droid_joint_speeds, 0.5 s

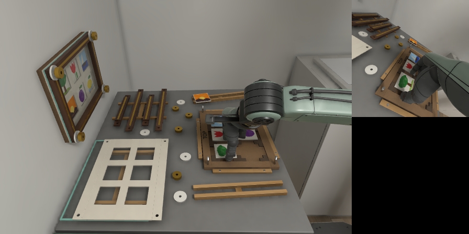R joints 6 3 91 -38 -89 89, 508 -167 816, 7 -2 -100, -7 -100 1, 43, tips 20 13 149, 19 99 150, 8 52 89, -14 49 80. Torso joints 747. Base. Camera 644 369 1306, 1 -81 -58, -100 1 -4

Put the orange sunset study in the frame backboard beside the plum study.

[0.08, 0.03, 0.11, 0.01, -0.07, -0.17, 0.62, 0.000, 0.000, 0.000, 0.000, 0.000, 0.000, 0.000, 0.000, 0.000, 0.000, 0.000, 0.000, 0.000, 0.000, 0.000, 0.000]
